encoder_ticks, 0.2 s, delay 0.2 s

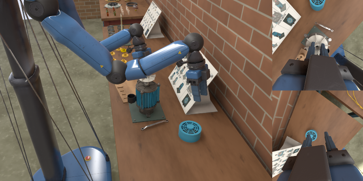R joints 8 36 83 -10 -107 36, 652 -333 320, 17 -19 -97, -74 -67 0, 46. L joints -21 10 110 13 -102 -33, 489 2 259, 19 -32 -93, -86 -51 -1, 21. Torso joints 784. Base. Camera 284 -1138 906, 11 83 -55, 99 -14 -2
2138,2457,2990,1932,830,2456,46,1805,2163,3304,2200,882,1668,21,784,0,0,2048

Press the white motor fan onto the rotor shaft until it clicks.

2138,2457,2990,1932,830,2456,46,1806,2152,3288,2199,908,1661,16,784,0,0,2048
